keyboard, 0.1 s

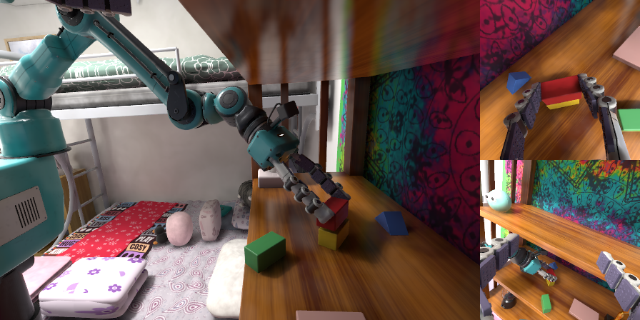R -113 -132 283, 94 7 35, 35 -4 -94, 116. L 136 168 348, 58 61 -54, -68 0 -73, 59. Camera 1376, -1 25 97, 100 6 0

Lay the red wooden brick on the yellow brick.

L> f1 x12
